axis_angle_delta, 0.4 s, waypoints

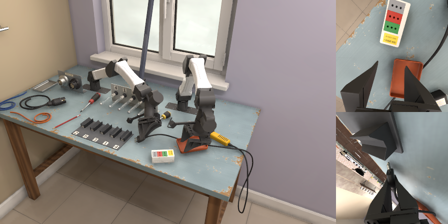R 443 220 25, 75 33 -57, -65 23 -73, 14. L 456 438 63, 11 -17 -98, -86 -51 -1, 68. Camera 1415 703 853, -80 -29 -53, -36 93 3

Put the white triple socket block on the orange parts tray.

right position: 0.0 0.0 0.0; gripper: 0.4
left position: 4.3 -4.4 1.1; rotation: -0.73 -0.63 -0.26 12.8; gripper: 7.2
